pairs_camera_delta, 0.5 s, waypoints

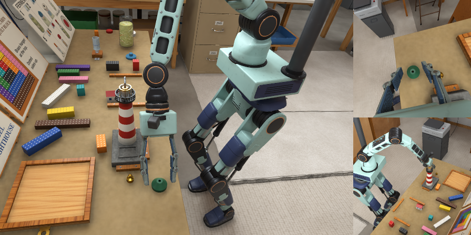R -48 164 730, 2 99 15, -98 5 -21, 63. Camera 644, 9 -77 -64

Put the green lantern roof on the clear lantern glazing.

position x=-1 y=+18 z=+17
